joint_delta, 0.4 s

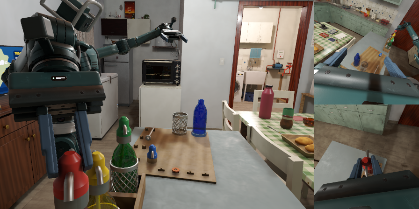R joints 106 121 -73 59 -125 69 15, 25 -917 293, 9 -69 -72, -99 -14 0, 27. L joints 104 13 -71 38 -39 80 -59, 596 -10 499, -4 -93 -37, -100 4 0, 110. Torso joints 480. Base. Camera 37 -1167 421, 35 91 -23, 93 -36 2

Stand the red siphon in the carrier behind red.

R528504486509485500499489 L498503500504500499500500 T501
